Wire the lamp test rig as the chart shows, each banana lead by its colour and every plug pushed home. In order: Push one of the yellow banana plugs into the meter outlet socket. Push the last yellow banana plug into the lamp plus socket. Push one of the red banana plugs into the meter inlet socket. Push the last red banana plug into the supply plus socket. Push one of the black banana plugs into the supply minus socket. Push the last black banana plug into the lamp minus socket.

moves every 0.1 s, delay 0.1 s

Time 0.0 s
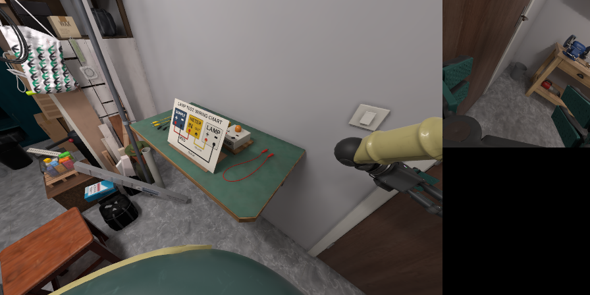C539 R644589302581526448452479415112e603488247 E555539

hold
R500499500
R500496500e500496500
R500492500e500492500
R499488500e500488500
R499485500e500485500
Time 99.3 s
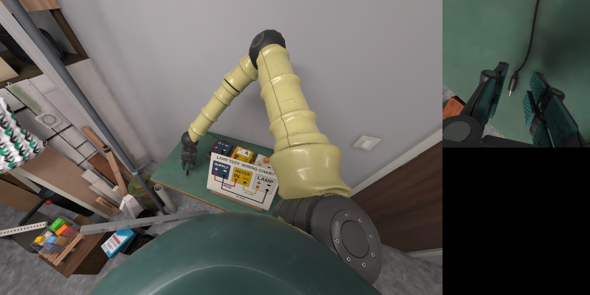C548 R449691377480598500598520503032e537541390 E466549

R495523498500498500500
R496520499
R497514500
R498508499
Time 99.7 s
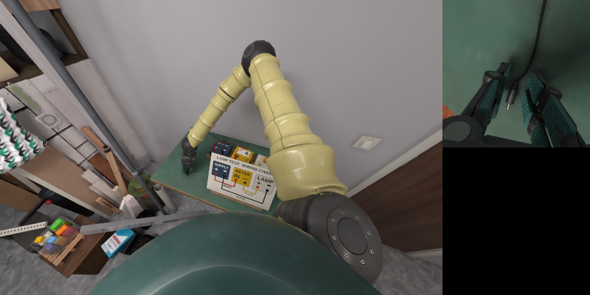C548 R447701377480598499598520505028e532548391 E466549

R499506500
R499506500500500500472
hold
hold
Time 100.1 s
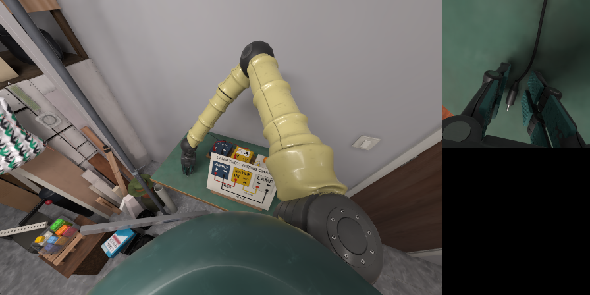C548 R447701377481598499598519505028e530549391 E466549

hold
hold
hold
hold
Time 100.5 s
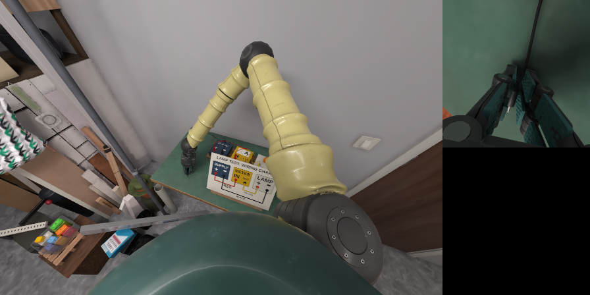C548 R447701377481598499598519505011e530549391 E466549

hold
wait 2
R500496500
R503487502501500500500e511491499
R507471505504499500500e517478496
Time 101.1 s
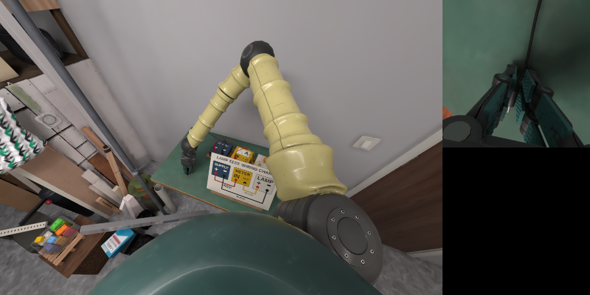C549 R448699377480598499598520505011e533547391 E466549

R510458508507499500500e519465492
R512447515511497500500e522457488
R514441520515496500500e528455485
R515440524518496499500e530457484
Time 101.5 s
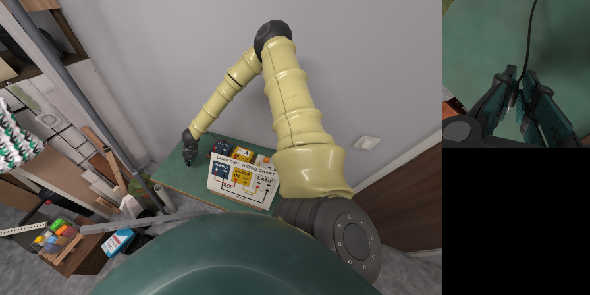C548 R453677383479597514597519513011e544531386 E466549

R518441526520496499500e533461483
R525447527520496501500e543471484
R531456525519496503500e553483485
R536469522517496506500e560496487
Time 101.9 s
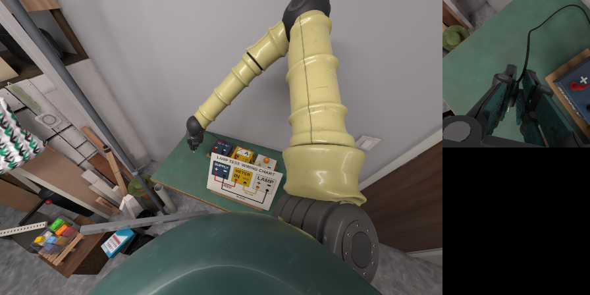C548 R462657393476590537596516522011e557520381 E466549

R539479519514496508500
R540484516513496508500
R539488514512497508500
R537491513511498508500
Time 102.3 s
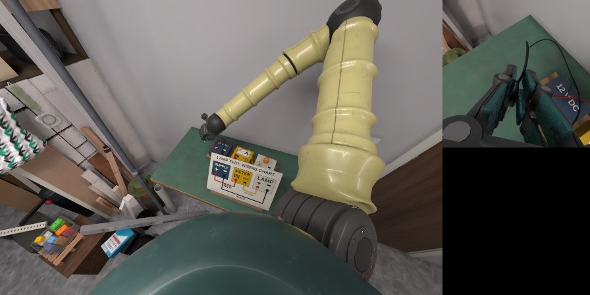C548 R478647401464577552592521532011e585522375 E466549

R534492511510498508500
R527494509508498506500e559538478
R519496506505498504500e541530482
R514497505504499503500e533523484
